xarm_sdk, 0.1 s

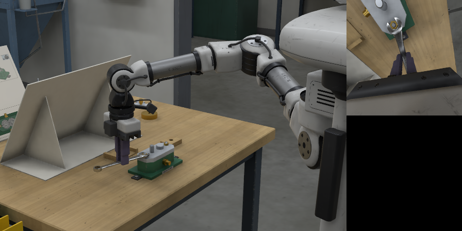R 747 177 66, 0 1 -100, -100 8 0, 12. Base. Camera -402 1027 683, 70 -63 -33, -67 -74 0
arm.set_servo_cartesian([747.1, 176.8, 65.7, -179.8, 0.5, -94.5])
arm.set_gripper_position(94)
base.move(0.0, 0.0, 0.0)

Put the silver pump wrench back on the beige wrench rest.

arm.set_servo_cartesian([746.3, 177.0, 66.7, -179.9, 0.3, -94.6])
arm.set_gripper_position(0)
base.move(-0.1, 0.0, 0.0)
